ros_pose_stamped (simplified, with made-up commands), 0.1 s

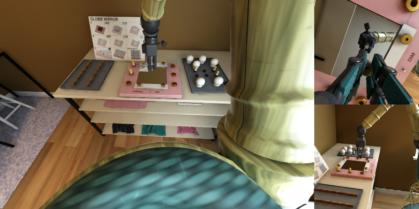R 692 -190 125, 1 0 -100, -97 26 -1, 12. Base. Head -19 52. Camera 121 -25 521, 58 -20 -79, -33 -95 0
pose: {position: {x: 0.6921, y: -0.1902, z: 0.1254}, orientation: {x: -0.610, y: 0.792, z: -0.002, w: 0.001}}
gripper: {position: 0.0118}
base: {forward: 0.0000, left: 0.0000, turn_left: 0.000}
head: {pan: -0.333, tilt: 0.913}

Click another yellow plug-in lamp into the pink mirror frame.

pose: {position: {x: 0.6941, y: -0.1360, z: 0.1262}, orientation: {x: -0.610, y: 0.792, z: 0.000, w: 0.004}}
gripper: {position: 0.0000}
base: {forward: 0.0001, left: 0.0000, turn_left: 0.000}
head: {pan: -0.332, tilt: 0.913}
